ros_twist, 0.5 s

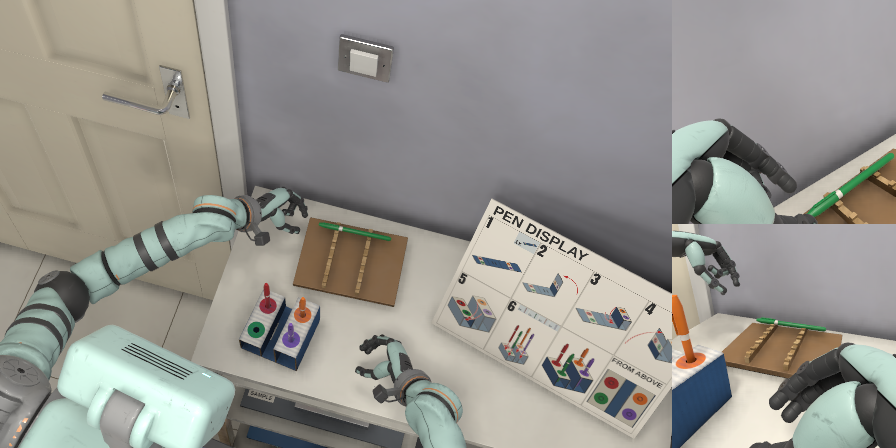R 427 -179 89, -9 70 -71, 99 13 0, 27, tips 12 19 105, 18 59 105, 3 59 105. L 622 30 115, 11 -56 -82, -99 3 -15, 11, tips 12 -23 104, 13 -56 106, 5 -36 62. Base. Camera -126 -296 1678, 44 15 -89, 38 -92 3

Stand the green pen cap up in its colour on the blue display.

right_twist: {linear: {x: 0.000, y: 0.000, z: 0.000}, angular: {x: 0.00, y: 0.00, z: 0.00}}
right_gripper: {position: 0.027}
right_thumb: {thumb_x: 0.000, thumb_y: 0.000, thumb_z: 0.000}
right_index: {index_x: 0.000, index_y: 0.000, index_z: 0.000}
right_middle: {middle_x: 0.000, middle_y: 0.000, middle_z: 0.000}
left_twist: {linear: {x: 0.092, y: -0.017, z: -0.097}, angular: {x: -0.39, y: 0.27, z: 0.33}}
left_gripper: {position: 0.011}
left_thumb: {thumb_x: 0.000, thumb_y: 0.000, thumb_z: 0.000}
left_index: {index_x: 0.000, index_y: 0.000, index_z: 0.000}
left_middle: {middle_x: 0.000, middle_y: 0.000, middle_z: 0.000}
cmd_vel: {linear: {x: 0.000, y: 0.000}, angular: {z: 0.000}}
